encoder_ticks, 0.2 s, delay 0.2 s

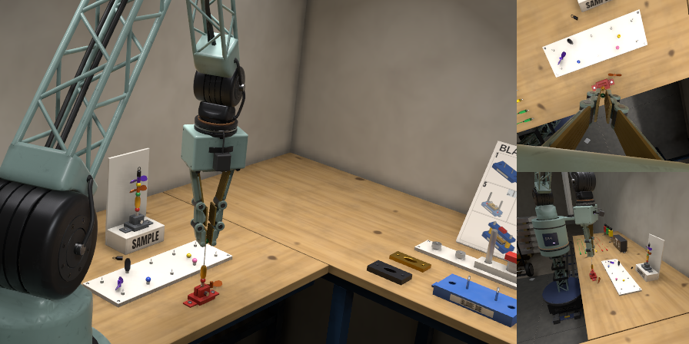R joints -23 42 112 1 26 -41, 692 280 161, 0 1 -100, 89 -45 0, 11. Torso joints 241. Base. Camera -582 -853 940, 74 58 -34, 64 -76 9
1789,2527,3318,2057,2344,1581,11,241,0,0,2048

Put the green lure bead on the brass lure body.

1789,2555,3322,2059,2311,1580,0,241,0,0,2048
